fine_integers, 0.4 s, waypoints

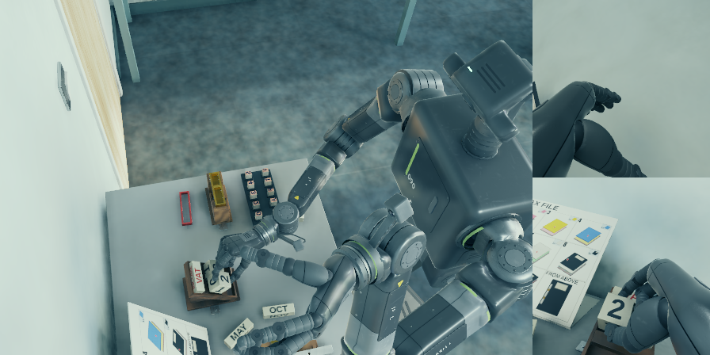R 500 -35 95, 61 50 -62, 72 -1 70, 22, tips 15 21 124, 15 71 125, 7 45 62, -10 43 55, -22 42 51. L 508 283 751, 96 -24 11, -23 -97 -8, 96, tips 15 12 123, 21 -106 124, 4 -106 125, -13 -107 122, -28 -104 102. Base. Camera 562 520 1354, -16 -54 -82, -97 23 3
50041,-3539,9547,16839,20824,12807,2154,1488,2141,12402,1486,7082,12515,671,4509,6246,-1013,4326,5550,-2191,4155,5113,50807,28305,75134,19925,-3332,22466,9600,1503,1198,12309,2111,-10564,12424,396,-10618,12530,-1256,-10691,12154,-2814,-10438,10222,0,0,0

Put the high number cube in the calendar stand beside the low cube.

50229,-3545,8961,17422,21131,12500,646,1611,3904,12012,1708,5400,12115,673,4511,6238,-1046,4276,5557,-2152,4151,5118,50781,28349,75139,19926,-3327,22462,9600,1501,1194,12310,2111,-10563,12425,396,-10616,12531,-1258,-10692,12153,-2815,-10436,10223,4,5,1
